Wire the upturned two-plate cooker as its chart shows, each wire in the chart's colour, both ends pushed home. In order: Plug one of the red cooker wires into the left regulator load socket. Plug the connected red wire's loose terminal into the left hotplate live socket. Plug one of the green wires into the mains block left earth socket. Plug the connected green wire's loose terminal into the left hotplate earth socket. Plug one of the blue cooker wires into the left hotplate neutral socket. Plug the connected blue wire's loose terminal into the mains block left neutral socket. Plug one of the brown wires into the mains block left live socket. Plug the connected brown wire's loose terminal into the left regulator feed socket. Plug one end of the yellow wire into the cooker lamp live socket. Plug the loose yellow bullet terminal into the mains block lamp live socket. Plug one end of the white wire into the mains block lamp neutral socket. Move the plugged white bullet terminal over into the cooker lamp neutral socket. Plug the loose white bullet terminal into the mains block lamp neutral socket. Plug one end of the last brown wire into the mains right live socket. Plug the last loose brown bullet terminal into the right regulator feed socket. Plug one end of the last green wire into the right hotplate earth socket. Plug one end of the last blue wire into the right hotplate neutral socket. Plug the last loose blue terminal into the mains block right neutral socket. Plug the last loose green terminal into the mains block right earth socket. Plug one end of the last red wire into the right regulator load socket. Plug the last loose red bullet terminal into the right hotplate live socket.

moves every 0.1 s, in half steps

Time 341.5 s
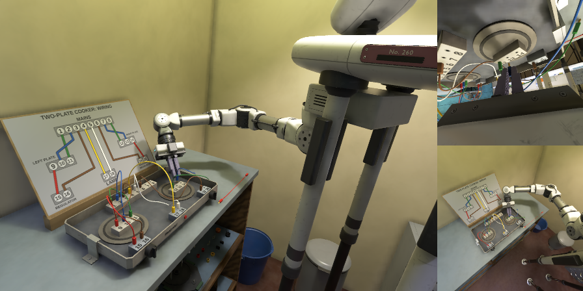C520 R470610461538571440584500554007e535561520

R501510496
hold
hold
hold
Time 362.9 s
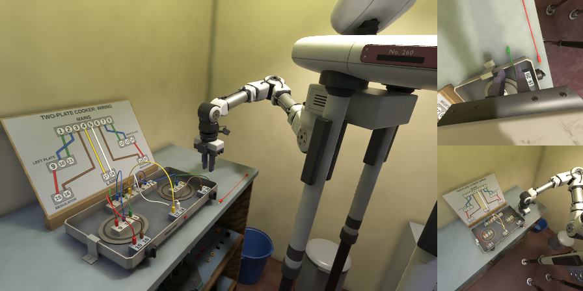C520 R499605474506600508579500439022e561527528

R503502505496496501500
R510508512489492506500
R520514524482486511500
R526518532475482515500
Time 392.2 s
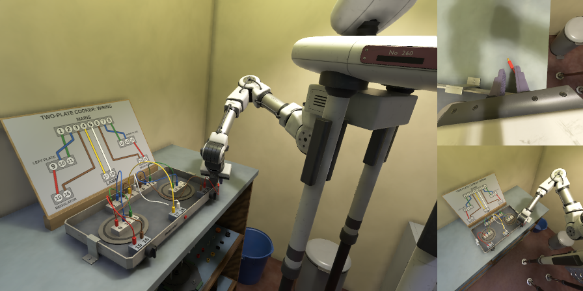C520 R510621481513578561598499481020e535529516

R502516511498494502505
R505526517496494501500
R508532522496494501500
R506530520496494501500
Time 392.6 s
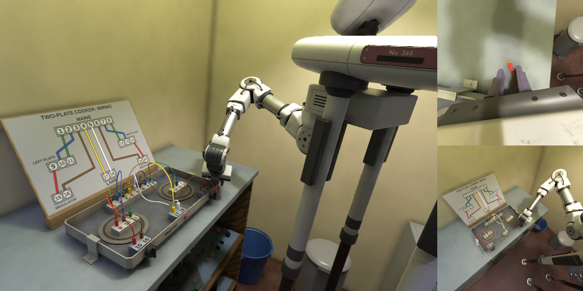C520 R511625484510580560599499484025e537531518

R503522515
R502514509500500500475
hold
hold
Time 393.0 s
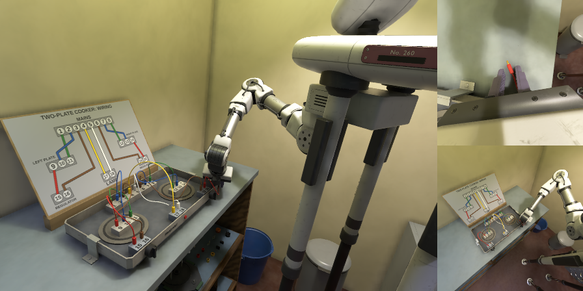C520 R511627485508581557599500486016e540531520

R502510511504500499500
hold
hold
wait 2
R500502502500500500500
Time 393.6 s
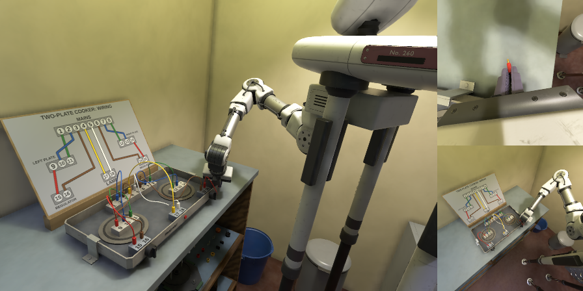C520 R511627485508582557599500486007e540532520

hold
hold
hold
R500500500
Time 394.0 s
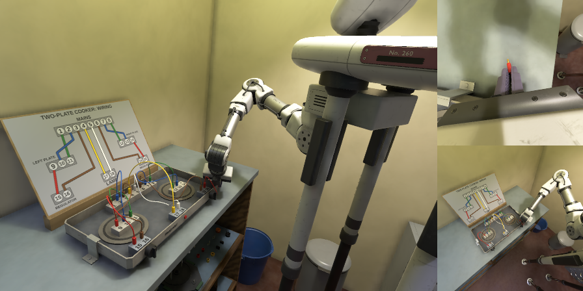C520 R511627485508582557599500486007e540532520

hold
hold
hold
R500500500500500500518
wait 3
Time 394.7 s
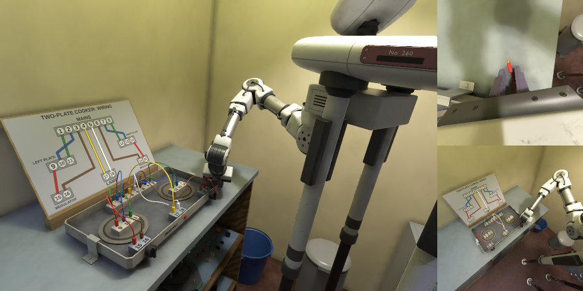C520 R511627485508582557599500486025e540531520

hold
hold
hold
R499494496504500499500
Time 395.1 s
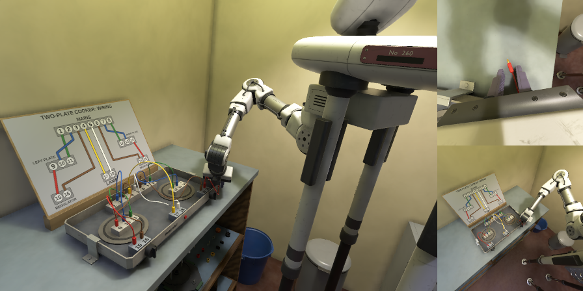C520 R511627485508582557599500486025e540531520

R500484490
R497474483504500499500
R498470479
R497476483
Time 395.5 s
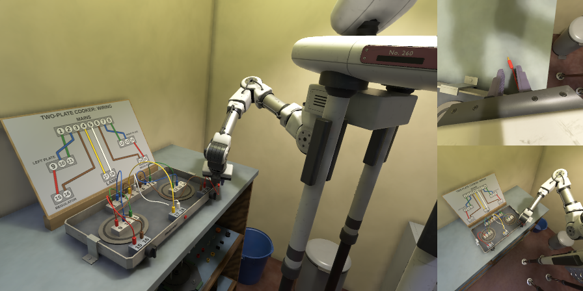C520 R511622482509580559599500486025e537530518

hold
hold
hold
hold
R503510507500502500500
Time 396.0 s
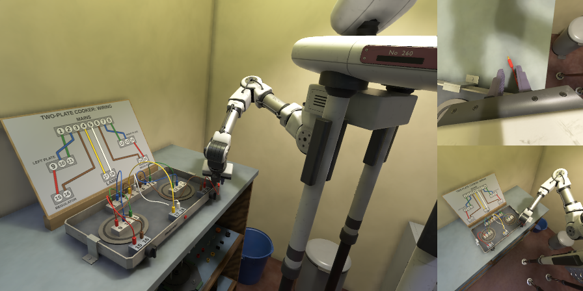C520 R511622481509580559599500486025e537529517

R503520515500504500500
R506528522500506500500
R506528524
R504524519
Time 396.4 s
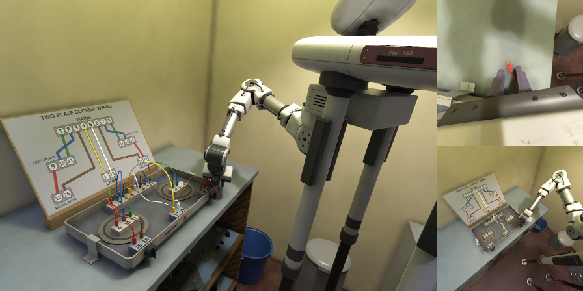C520 R511627485510580559599500483025e539532519

R503516515
R502512511
hold
hold
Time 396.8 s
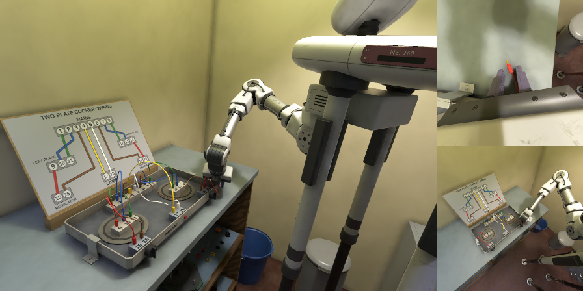C520 R511627485510582557599500483025e540532520

hold
R502510511504502499475
hold
hold
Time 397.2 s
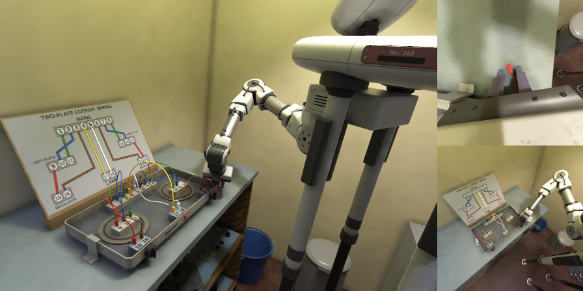C520 R511627485510582556599500483024e541533521

R502508509
hold
hold
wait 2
R500502500500500500500
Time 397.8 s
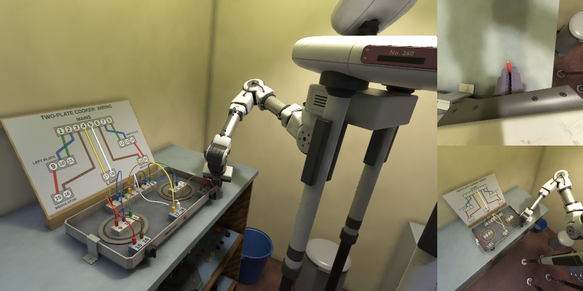C520 R512627485510582556599500483007e541533521

hold
hold
hold
R500500500
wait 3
R500500500500500500518
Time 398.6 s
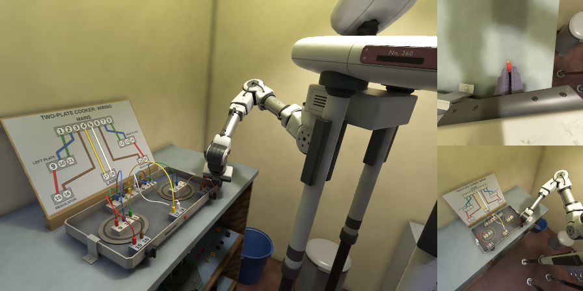C520 R512627486510582556599500483007e541533521

hold
hold
hold
hold
hold
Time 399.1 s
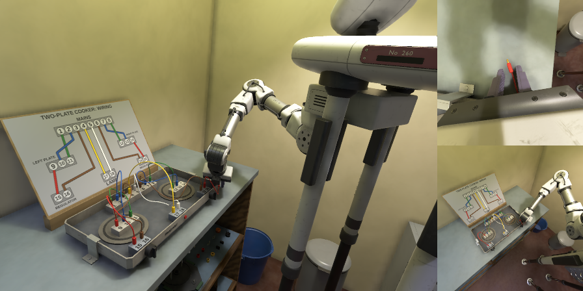C520 R512627486510582556599500483025e541533521

R500498498502500500500
R499490494504500499500
R496480487504500499500
R496472481
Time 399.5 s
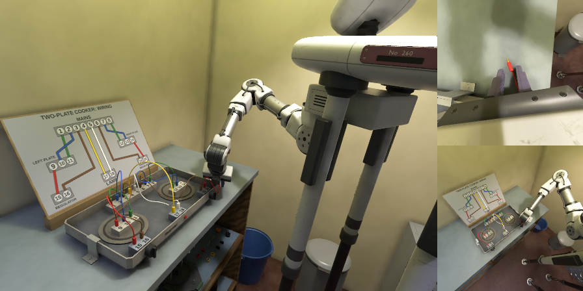C520 R511626484510581558599500483025e539532520

R498472479
R498482487
hold
hold
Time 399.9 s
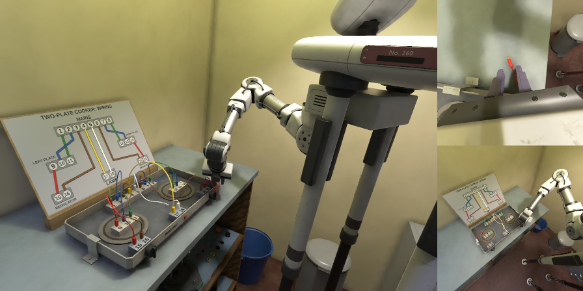C520 R511622482510581558599500483025e538530518

R500500500
hold
R501506504
R504514513502502498500
R504524519502504498500
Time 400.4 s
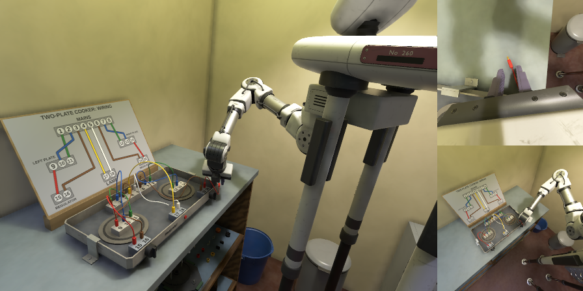C520 R511623483511580558598500482025e538531519

R506528524500504500500
R506526522
R505520517
R502512509
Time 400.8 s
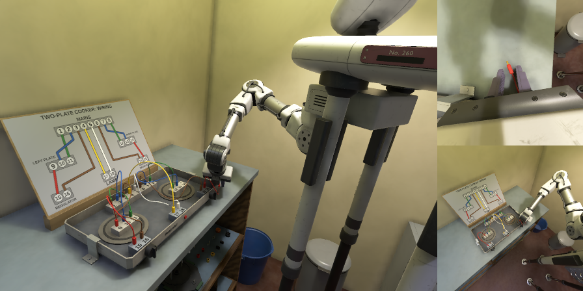C520 R512627486512581558598500481025e540533521

hold
hold
hold
R502510509506500499475
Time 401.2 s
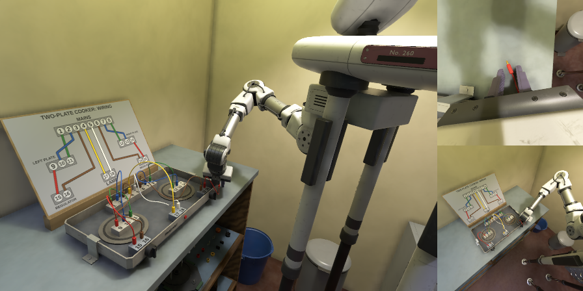C520 R512627486511582557598500481025e541533521

hold
hold
hold
hold
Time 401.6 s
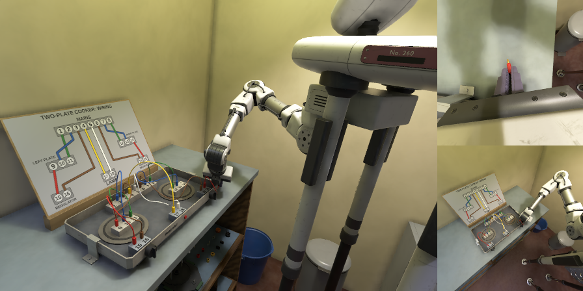C520 R512627486511582556598500481007e541533521

hold
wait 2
R500502502500500500500
hold
hold
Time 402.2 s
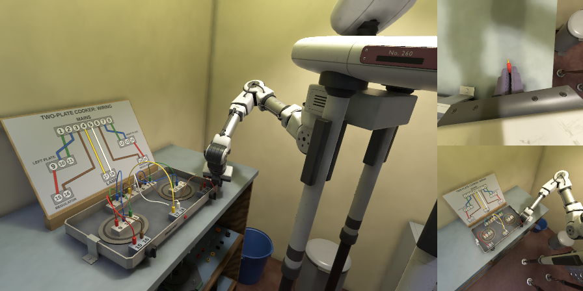C520 R512627486511582556598500480007e542533522

hold
R500500500
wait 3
R500500500500500500518
R502504502502500498500
R503508505504500499500
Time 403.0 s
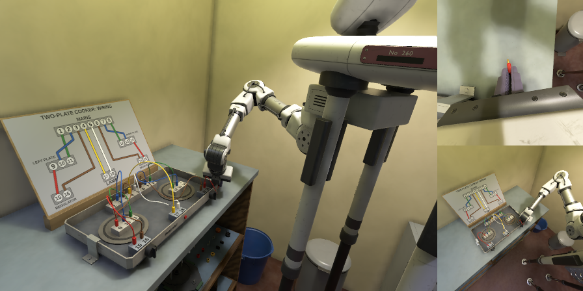C520 R512627486511582557598500481007e541533521

R503510507504500499500
hold
hold
hold
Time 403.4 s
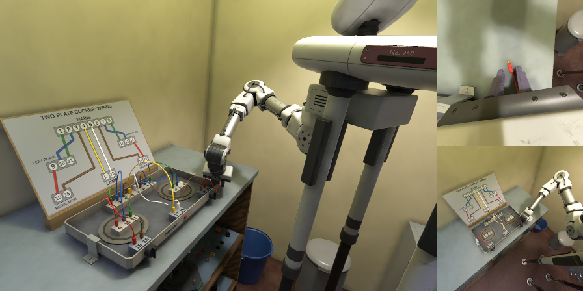C520 R512627486511582556598500481025e542534522

R500498500
R500486490
R496472481
R495466475504500499500
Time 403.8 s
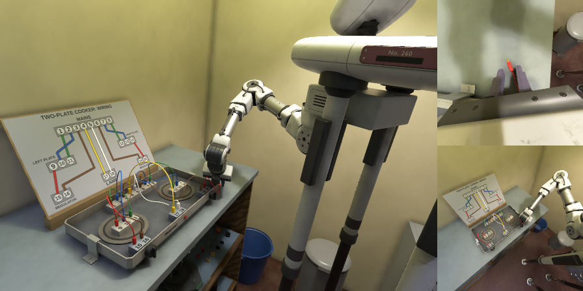C520 R512625485512581558598500481025e540533520

R496474481
hold
hold
hold
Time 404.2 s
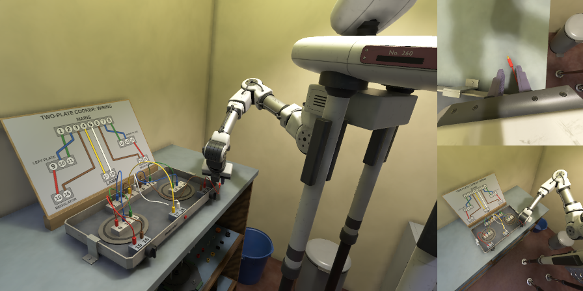C520 R511622482512580559598500480025e538531519

R503504507487496502500
R504508513475492503497
R506510522464488505500
R506514522460486506500e612500544
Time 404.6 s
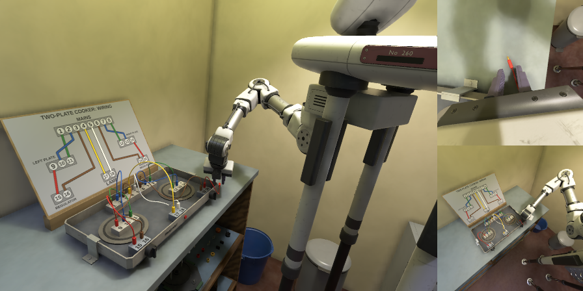C520 R512623484508588547599499485023e549531525

R504518521462488507500
R504520521468490506500
R503522515481492504500
R502520509492496500478
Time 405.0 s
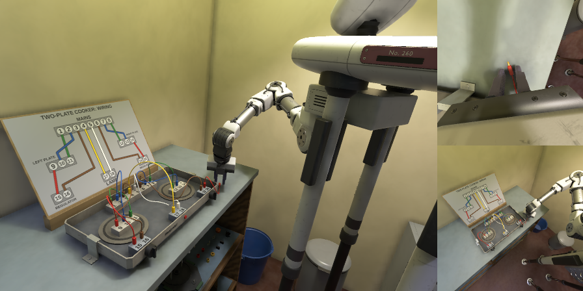C520 R513627488502596527600500493022e568533532

R500514502
hold
hold
hold
hold
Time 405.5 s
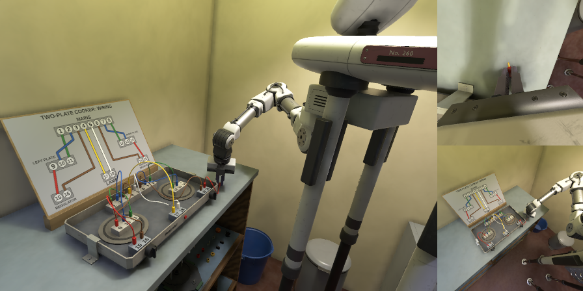C520 R513628488503596527600499493007e568534532

R499494506500504502500
R499484516500508502500
R500482533500516500500
R501490549500522500500
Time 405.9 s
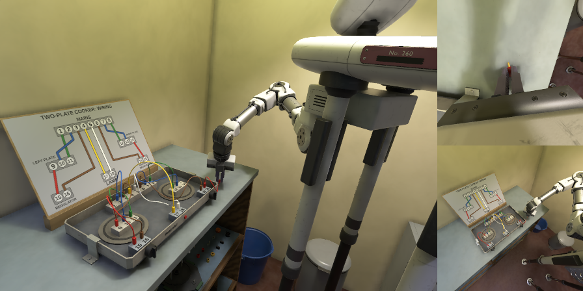C520 R513625493504596526599500486007e571533532

R501498557500526500500
R501502557500526500500
R500512541502520500500e514502503
R502522523500512500515e504510503
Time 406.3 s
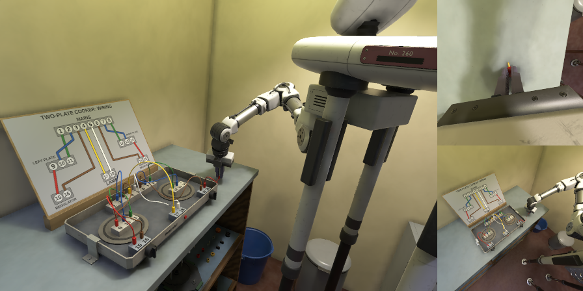C520 R513627502508596525596500471007e577533533

R500520508e496508501
hold
hold
hold
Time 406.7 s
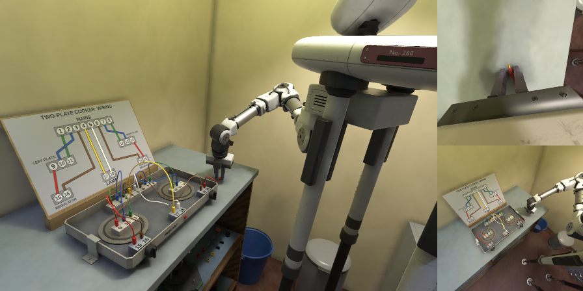C520 R513629503508597525595500470022e576534533

hold
hold
hold
hold
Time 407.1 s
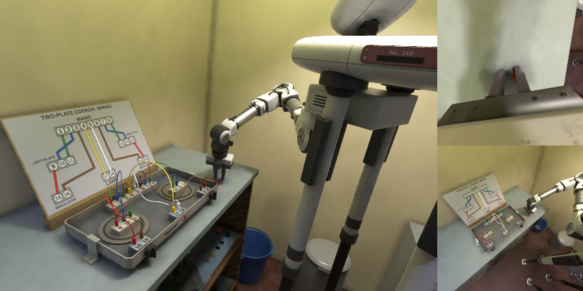C520 R513629503508596525595500470022e576534533

hold
hold
hold
hold
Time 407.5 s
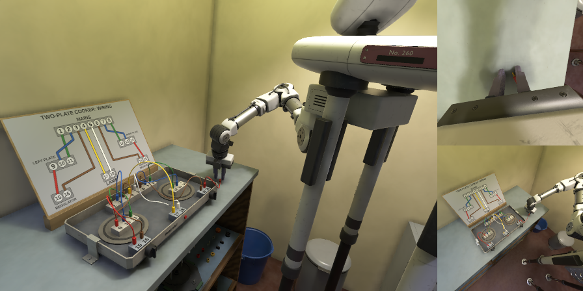C520 R513629503508596525595500470022e576534533

hold
hold
hold
hold
R498480498504500499500
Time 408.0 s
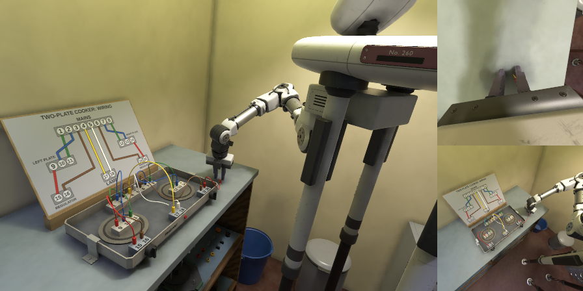C520 R513629503508596525595500470022e576534533

R497462493509500498500
R496450487515500497500
R496452479520500494503
R494460470531500488500e414490479
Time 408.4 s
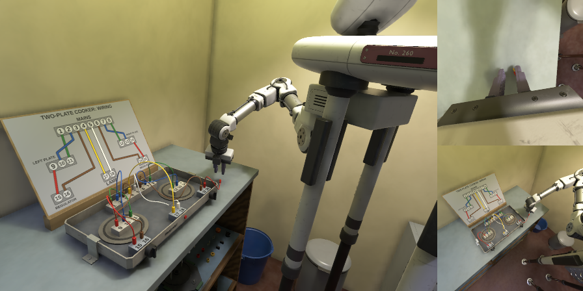C520 R512619500511593536595500470022e571529531

R495472462542500484500e383506473
R497490463544500484500
R498504471539500487500
R500522488526500493500
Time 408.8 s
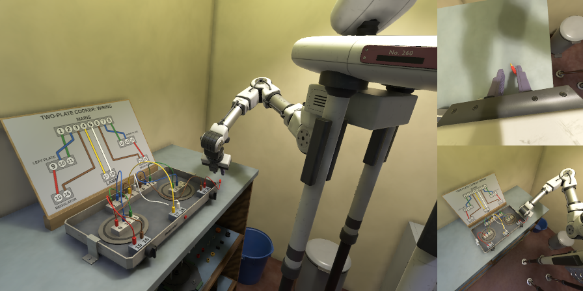C520 R512617494519579558595499470025e549530524

R502532502
R505526507502500498500
hold
R500502498500500500500
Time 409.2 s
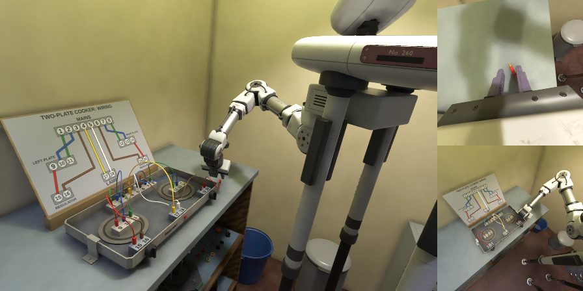C520 R512622494520576562595500470025e544533523

hold
R500500500
R502504500498498500500
R502514498494492501500
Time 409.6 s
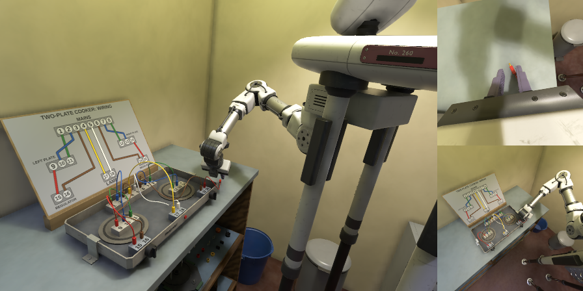C520 R512622494519576562596499471025e544533523

R506524501491488502500
R507528504489488504500
R507526505491490502500
R505522507
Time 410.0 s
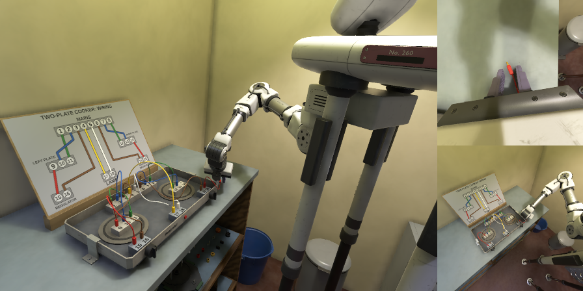C520 R513627495513580558598499478025e548535526

R501514506
hold
R499504504500500500475
hold
hold
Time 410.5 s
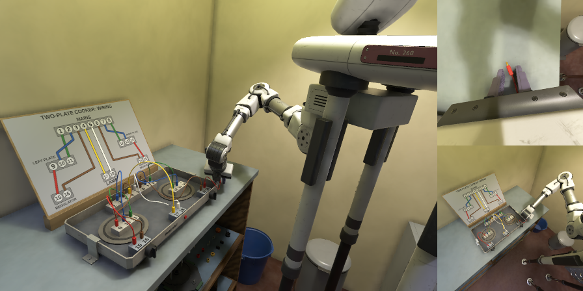C520 R513628495513580558598499479025e549536526

hold
hold
hold
hold
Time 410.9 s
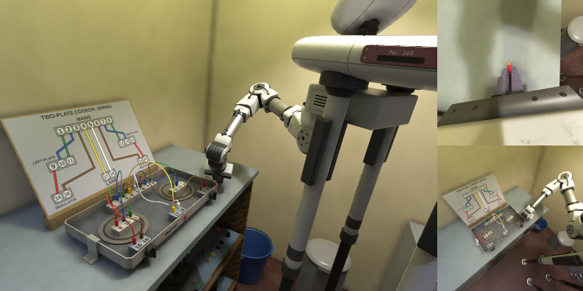C520 R513628495513580558598499479007e549536526

hold
R500484500496500501500e512480500
R498464498491500502500
R495444495489500502500
R496438491487500502500
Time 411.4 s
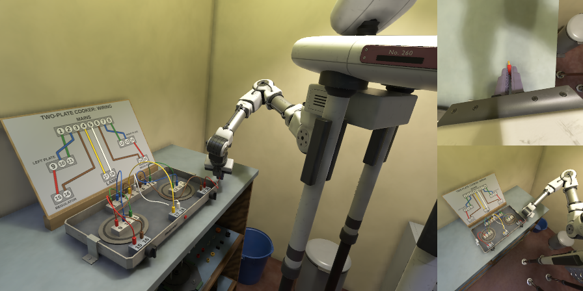C520 R513624495512582555598500479007e553531527

R494438491485500501500
R494440489483500503500
R491442486479500504500e552472506
R488442479473498505500e556480507
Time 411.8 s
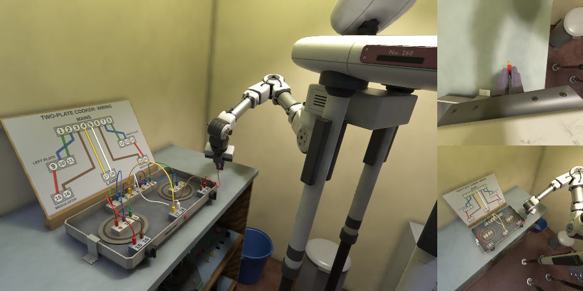C520 R512610492511589544598499479007e563525528

R481434474462498507500e563494510
R476426467454498507500
R475420462449498508500
R471420460447498508500
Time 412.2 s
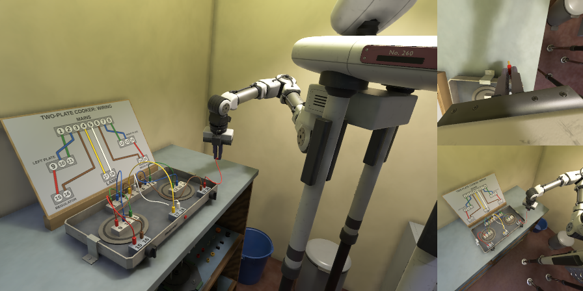C520 R508596486506598517598497481007e575526531

R467422459443498509500
R459430459441498511500e517556516
R449446459438498512500e501566515
R438464461437498512500e483582513
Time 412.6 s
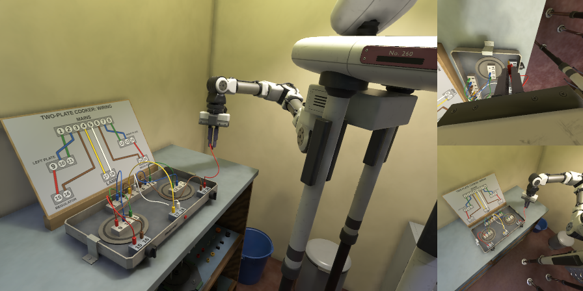C520 R500582478499597478599498484007e579536534

R428484463437496512500e473602513
R423502467436498514500e464612505
R427520469442498513500e464614497
R434538475449500510500e469614490
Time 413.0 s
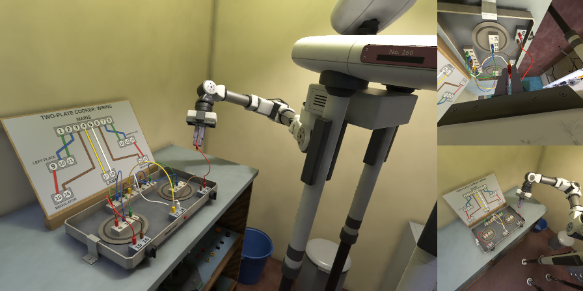C520 R485581471492579439599499486007e572557535

R447556481462500509500e480594488
R462572486472500507500
R473580491483500505500
R479576494487500504500
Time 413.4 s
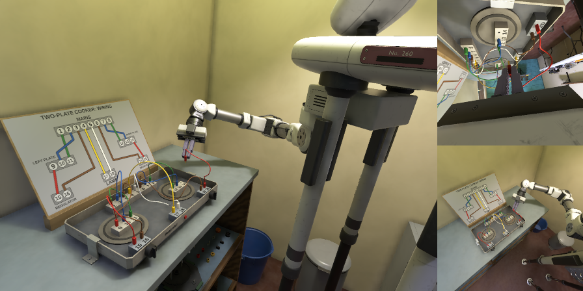C520 R477593468489563423599501487007e569575532

R485570495491500502500e499550485
R491562494e500534490
R493552495e500524492
R495544493500500500500e499520494
